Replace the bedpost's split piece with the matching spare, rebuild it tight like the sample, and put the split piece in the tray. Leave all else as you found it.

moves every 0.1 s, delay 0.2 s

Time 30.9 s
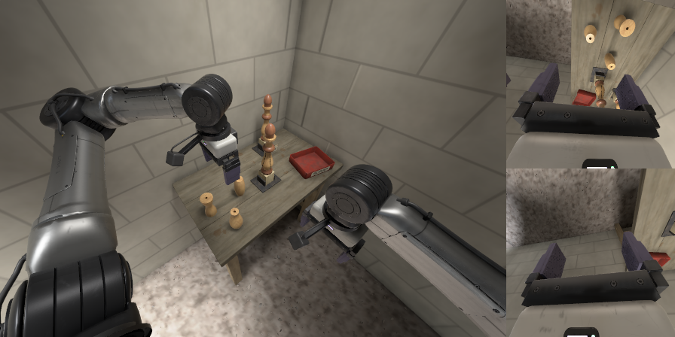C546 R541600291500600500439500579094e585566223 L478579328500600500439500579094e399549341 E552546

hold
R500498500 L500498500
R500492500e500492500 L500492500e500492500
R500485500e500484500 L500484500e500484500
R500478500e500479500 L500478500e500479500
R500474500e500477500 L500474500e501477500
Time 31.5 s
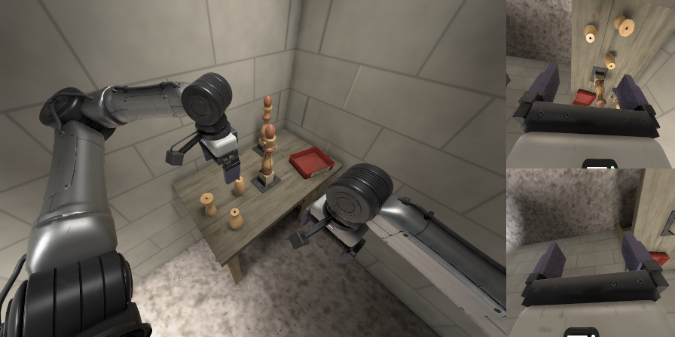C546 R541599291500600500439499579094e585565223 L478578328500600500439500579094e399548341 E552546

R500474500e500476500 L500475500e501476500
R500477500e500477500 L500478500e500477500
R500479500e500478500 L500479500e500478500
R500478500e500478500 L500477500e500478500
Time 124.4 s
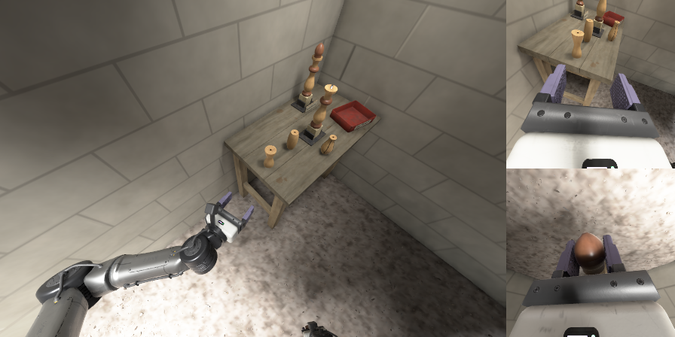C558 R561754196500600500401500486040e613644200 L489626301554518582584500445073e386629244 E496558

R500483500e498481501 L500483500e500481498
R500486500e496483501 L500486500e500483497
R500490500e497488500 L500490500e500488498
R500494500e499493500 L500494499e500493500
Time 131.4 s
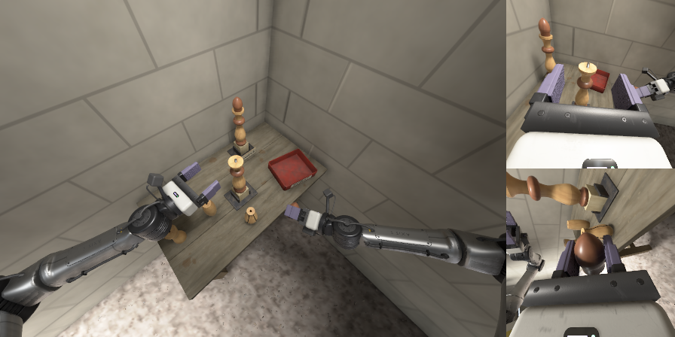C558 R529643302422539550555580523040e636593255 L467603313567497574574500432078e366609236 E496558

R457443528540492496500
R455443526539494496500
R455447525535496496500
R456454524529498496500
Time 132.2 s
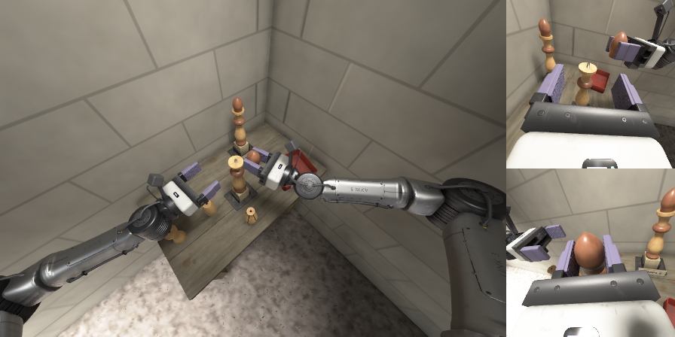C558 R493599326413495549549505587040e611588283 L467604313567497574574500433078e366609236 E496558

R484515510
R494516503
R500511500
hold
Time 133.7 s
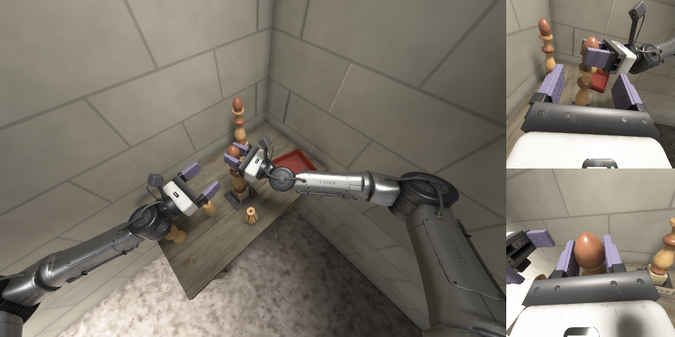C558 R480604334413493549549501587040e598593290 L467604313568497574574500432078e366609236 E496558

hold
R501503501
R502506501
R502507501
R501506500
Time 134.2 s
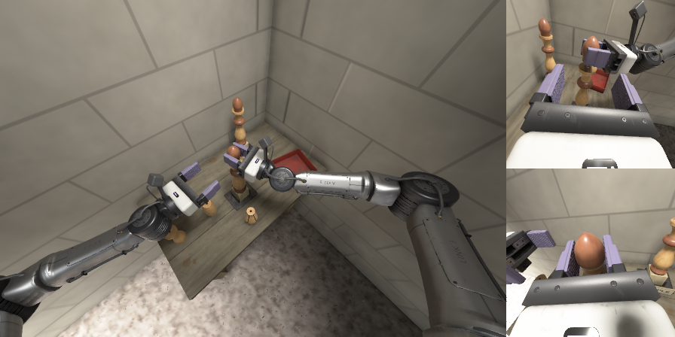C558 R480605334413493549549501587040e598594289 L467604313568497574574500432078e366609236 E496558

R500504500
hold
hold
R500502500
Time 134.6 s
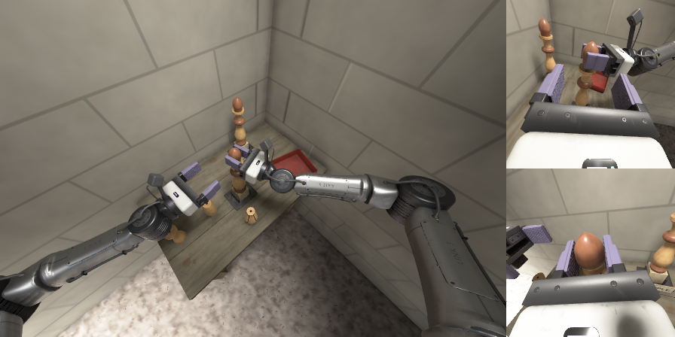C558 R481607334413493549549501587040e598596289 L467604313568497574574500432078e366609236 E496558

R500505500
hold
hold
hold
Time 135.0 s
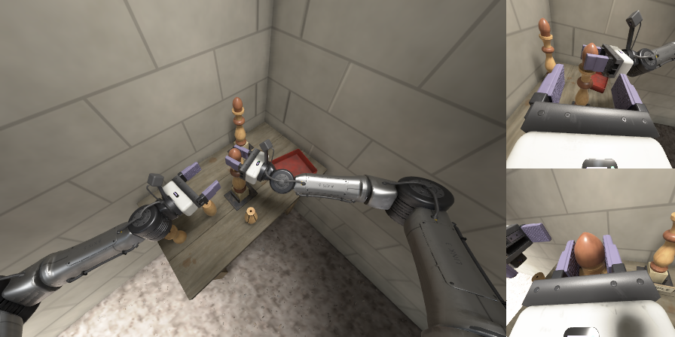C558 R481608334413492549549501587040e598597288 L467604313568497574574500432078e366609236 E496558

R500501500500505500500
R500501500500511500500
R501501501500516500500
R501501501500518500500
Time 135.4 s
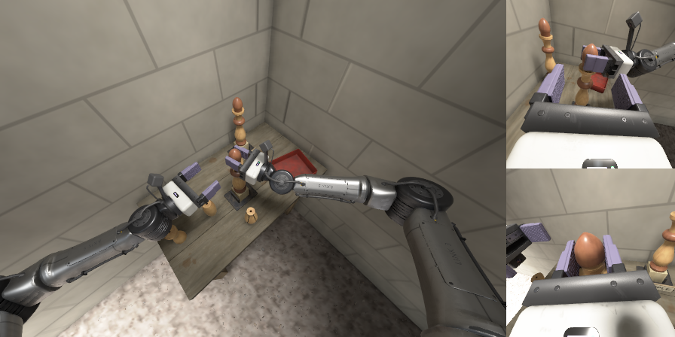C558 R481608334414492551551501586040e598596289 L467604313568497574574500432078e366609236 E496558

R501501502500519500500e484497508
R501501501500518500500
R501501501500515500500
R501501500500511500500
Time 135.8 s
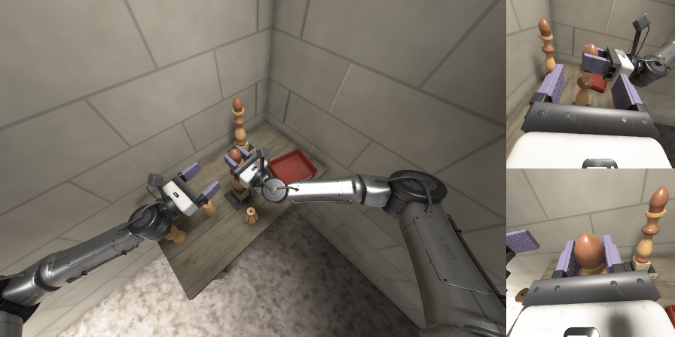C558 R481608335431492572572501570040e593593292 L467603313568497574574500432078e366609236 E496558

hold
hold
hold
R500501499500501500526
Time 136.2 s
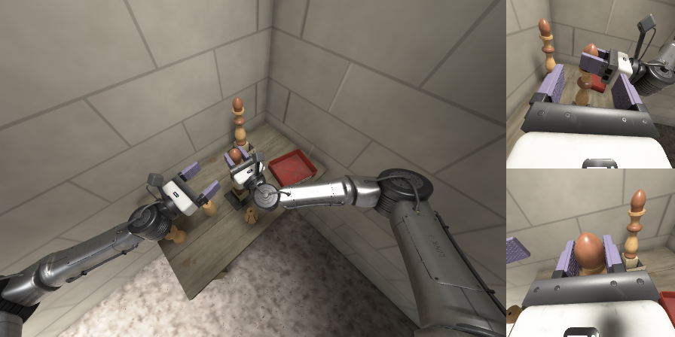C558 R482608335443492582582501557040e588595293 L467603313568497574574500432078e366609236 E496558

hold
hold
R500501500
hold
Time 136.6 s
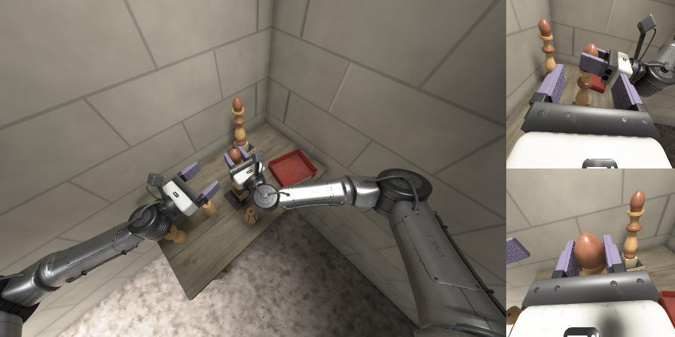C558 R482608335444492582582501557049e588595293 L467603313568497574574500432078e366609236 E496558

hold
R502500496 L501499501496500497500
R507500490 L501497501489500494500
R513500481 L502494502479499489500
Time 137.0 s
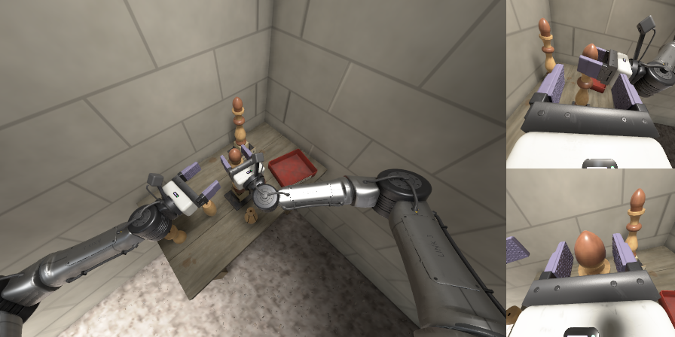C558 R482608335444492582582501557066e588596293 L467603313567497574574499432078e366609236 E496558

R519501472499500499500 L503492504469498483500
R523510466498500498503 L504491504461496478500
R523524463497501498500e519513486 L504491504456493476500
R519537464496502497505e513519486 L503492503454489475500
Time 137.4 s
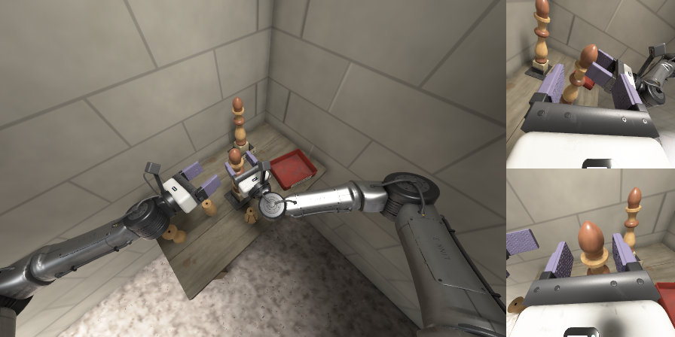C558 R487608327444493582582501557066e594596291 L467601314567508574572468438078e365603241 E496558

R514547468495502496500e507526485 L503492503453486476500
R511553471494502496503e503529484 L503493503454483476500
R510554472494502496500e501529483 L503493503455479477500
R510554472494502496503e500528482 L504495503456476479500
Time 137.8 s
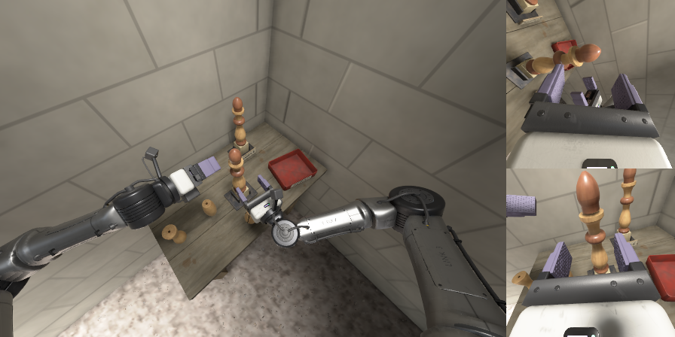C558 R496626310446502584584500554074e600607282 L469597316562537569552414499078e368595251 E496558

R510554472494502496500e500527482 L504495504458473480500
R510550474495502496500e500524483 L504496505459469481503
R509544478496502497500e499521484 L504496505460467483500
R507534483497501498503e499516487 L504497505462464485500
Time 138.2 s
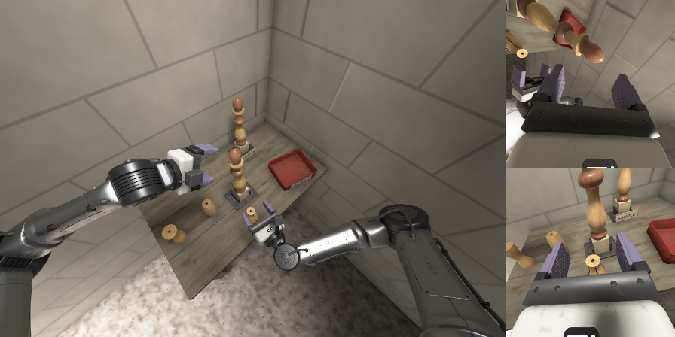C558 R500649298449513585585500552077e600619275 L470595317553561559510426567078e376595262 E496558

R505524488498500499500 L504498505464462487500
R503514493 L505499505466459488500
R501506497 L505499506468457491500
L505500506470455493500
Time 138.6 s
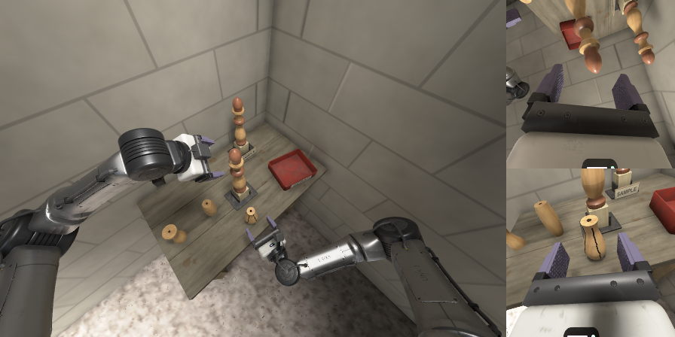C558 R503662291450517585586500551080e600624271 L472594319542578546461470587081e385594270 E496558

L505500506472454495500e522483519
L505501505474452498500e514467517
L504501505476451500500e510456515
L504501505479450502500e511453513
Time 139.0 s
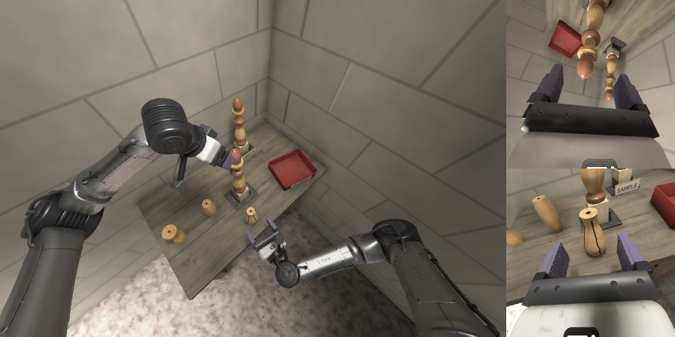C558 R503664291450517585586500551080e600625270 L475594322524593527408513538081e398586281 E496558

L504501506481449505500e516457512
L506501506484448505500e519467511
L507501507489447504500e518472508
L507501508493446503500e515482506
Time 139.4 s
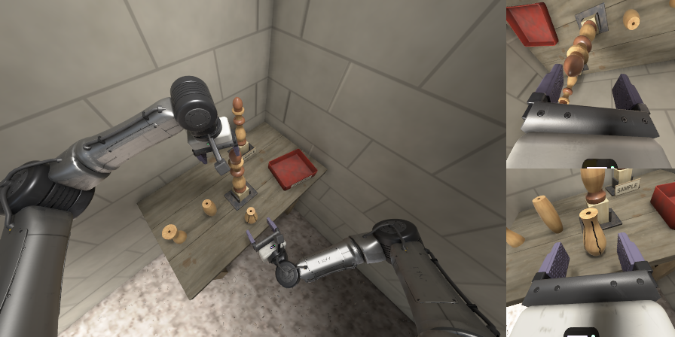C558 R503664291450517585586500551080e600625270 L477594324506600507408508461081e404568287 E496558

L508501509497446501500e512492504
L509502510500448500503
L510501510500452500500
L509500510500460500500
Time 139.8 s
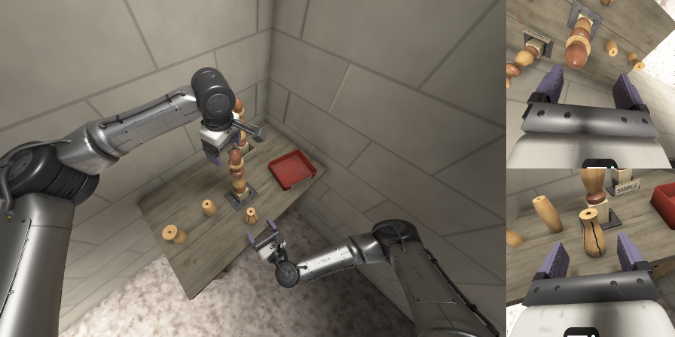C558 R503663291450517585586500551080e600625270 L480594328500600500465500406081e410562289 E496558

L507501508500470500500
L504501505500482500500
L502501501500493500500
hold
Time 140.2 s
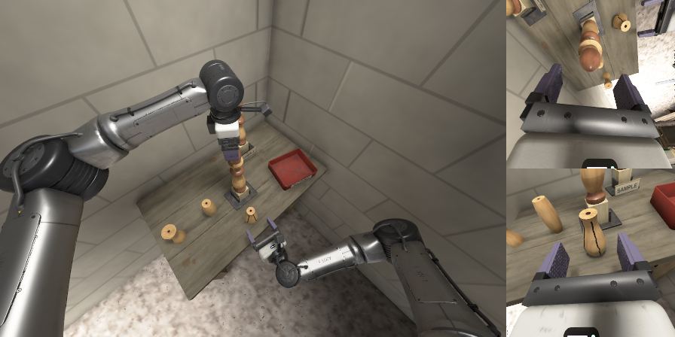C558 R503662291450517585586500551080e600625270 L484594332500600499519499402084e415562290 E496558

L499500500501500500500
hold
L500500500
hold
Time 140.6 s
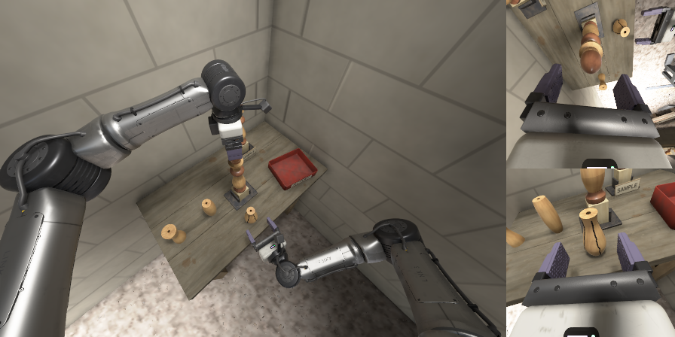C558 R503662291450517585586500551080e600625270 L484594332500600500522500402084e415562290 E496558

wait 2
L500508500500500500492
L501518500500500500479
L501527499
L501531499500500500472e499513500
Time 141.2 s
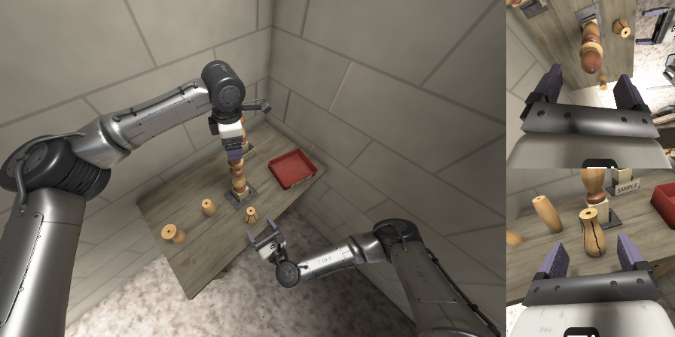C558 R503662291450517585586500551080e600625270 L484595332500600500522500402084e414563290 E496558

L501529499
L500521500
L500512500
hold
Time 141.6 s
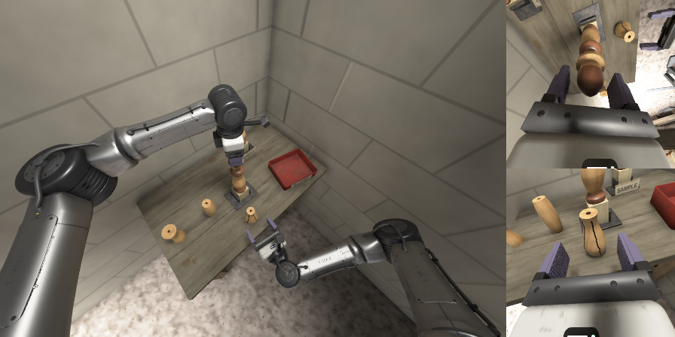C558 R503663291450517585586500551080e600625270 L484609331500600500522500402056e414570290 E496558

hold
L500499500500500500460
L500499500500500500460
L500500500500500500460
hold
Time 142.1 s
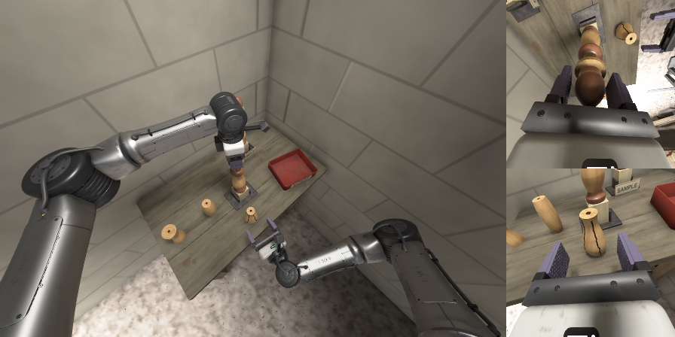C558 R503663291450517585586500551080e600625270 L484611331500600500522500402056e414571290 E496558

hold
L500500500500500500460
L500500499499500500460
hold
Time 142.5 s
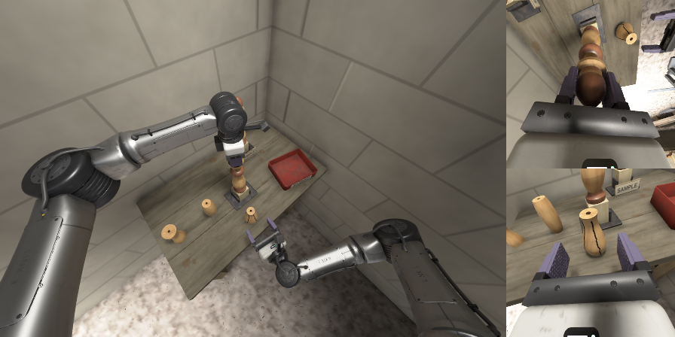C558 R503663291450517585586500551080e600625270 L484611332500600500522500402040e414571290 E496558

hold
hold
L500501500
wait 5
L500501500500525500500
L500501500500549500500
L500501499500558500500e500499500
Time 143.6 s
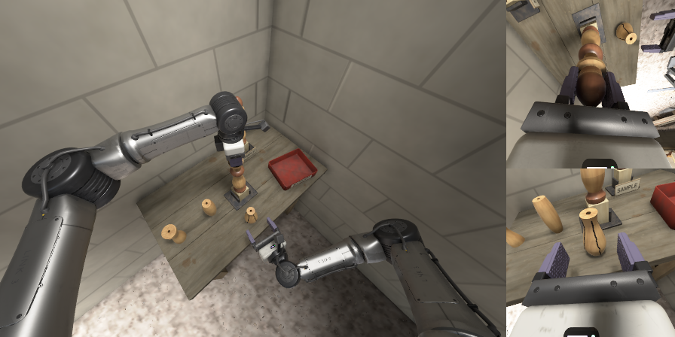C558 R503663291450517585586500551080e600625270 L484611332500600500518500402039e414571290 E496558

L500502499500558500500
L500502499500559500500
L500502499500559500500e501497501
L500502499500559500500
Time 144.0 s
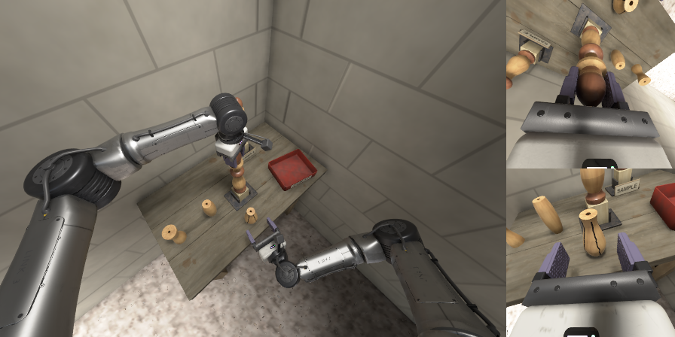C558 R503664291450517585586500551080e600625270 L484612332500600500446500416039e414571290 E496558

L500502499500559500500
L500502499500558500500
L500502499500559500500e500497500
L499502499500559500500
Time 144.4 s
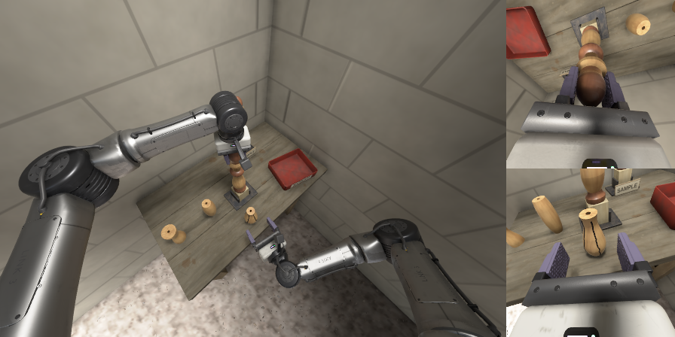C558 R503662291450517585586500551080e600625270 L484611332500600500401500489039e414570290 E496558

L499502499500558500500
L499502499500559500500
L499502499500559500500e498499499
L499502499500558500500
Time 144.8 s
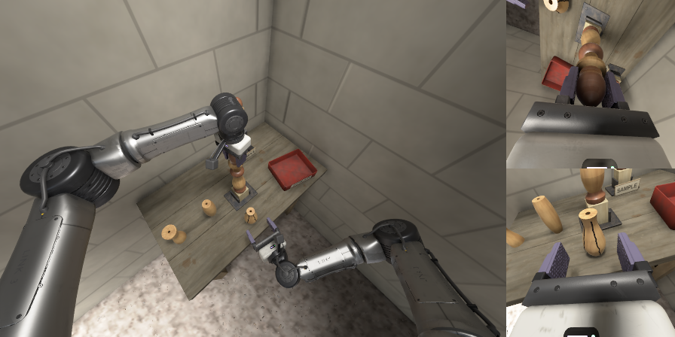C558 R503663291450517585586500551080e600625270 L484612332500600500436500577039e414570290 E496558

L499502499500558500500
L499502499500558500500
L498502499500559500500e497498499
L499502500500559500500
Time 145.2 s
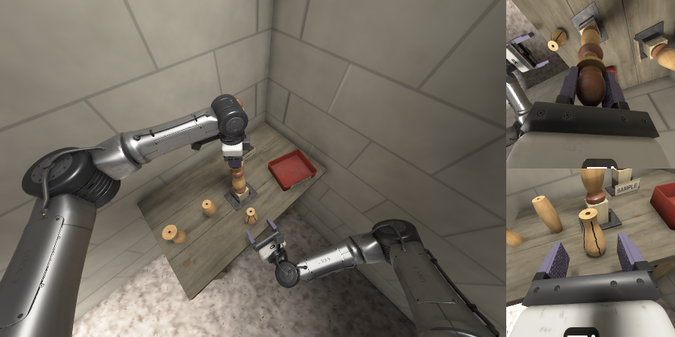C558 R503664291450517585586500551080e600625270 L485612332500600500508500600039e414570290 E496558

L499502500500558500500
L499502500500558500500
L499502500500559500500e499498500
L499502500500559500500
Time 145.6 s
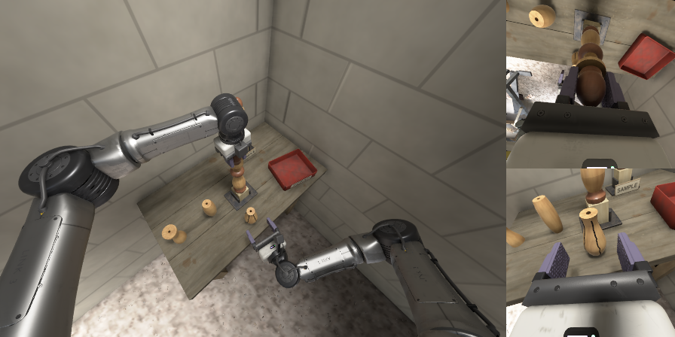C558 R503664291450517585586500551080e600625270 L485612331500600500582500557039e414569290 E496558

L499502500500554500500
L499502500500534500500
hold
L500502500500502500500
